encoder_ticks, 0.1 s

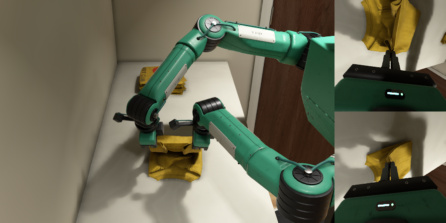R joints 106 5 -126 61 -65 95 62, 681 -116 109, -21 -38 -90, -24 -87 43, 5. L joints 90 21 -93 101 -87 61 65, 549 -76 109, 3 -44 -90, -25 -87 42, 4. Torso joints 555. Base. Camera 837 842 862, -17 -82 -54, -98 21 -1
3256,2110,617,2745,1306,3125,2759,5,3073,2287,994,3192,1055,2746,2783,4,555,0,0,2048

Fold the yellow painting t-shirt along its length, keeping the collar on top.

3236,2087,609,2718,1299,3128,2760,5,3049,2304,993,3192,1052,2727,2763,5,555,0,0,2048
